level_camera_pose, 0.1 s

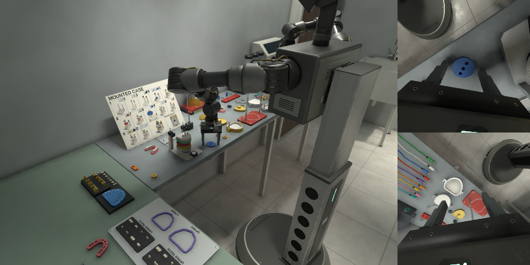R 528 504 1581, 0 100 0, 12 0 -99, 81. L 66 740 1177, 0 100 0, -100 0 -2, 72. Base. Camera 755, 0 50 87, 100 0 0
R632626645500600500512500401081 L516685544500600500400500498072 B500500500

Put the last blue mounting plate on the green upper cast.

L517686544500600500400500498072
